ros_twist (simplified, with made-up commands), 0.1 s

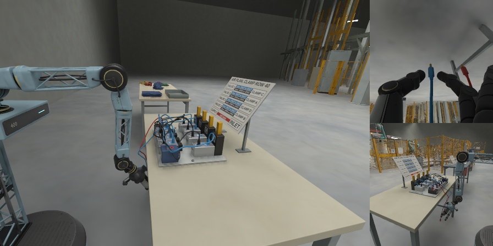R 710 111 553, 55 21 -81, -22 97 10, 27, tips 0 -26 176, 30 123 158, 0 24 178, -30 122 159. Base. Camera 681 -839 1309, 24 92 -32, 97 -23 5

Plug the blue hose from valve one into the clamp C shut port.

twist: {linear: {x: 0.000, y: 0.000, z: 0.000}, angular: {x: 0.00, y: 0.00, z: 0.00}}
gripper: {position: 0.026}
thumb: {thumb_x: 0.000, thumb_y: 0.000, thumb_z: 0.000}
index: {index_x: 0.000, index_y: 0.000, index_z: 0.000}
middle: {middle_x: 0.000, middle_y: 0.000, middle_z: 0.000}
ring: {ring_x: 0.000, ring_y: -0.006, ring_z: 0.012}
cmd_vel: {linear: {x: 0.000, y: 0.000}, angular: {z: 0.00}}
